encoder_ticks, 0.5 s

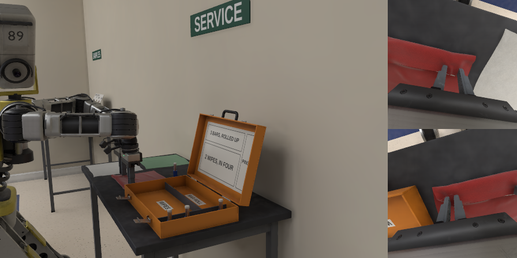R joints 88 22 -101 97 -93 79 -104, 423 -46 32, 0 0 -100, 0 100 0, 10. L joints 93 32 -107 101 -90 74 -111, 430 115 32, -1 0 -100, -1 100 0, 26. Torso joints 357. Base. Camera 64 -1391 450, 42 89 -16, 90 -43 -3
3051,2297,901,3152,990,2943,861,10,3107,2417,828,3200,1024,2894,781,26,357,0,0,2048

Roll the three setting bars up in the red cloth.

3066,2284,922,3052,1025,2969,769,18,3117,2393,852,3112,1059,2922,712,26,358,0,0,2048
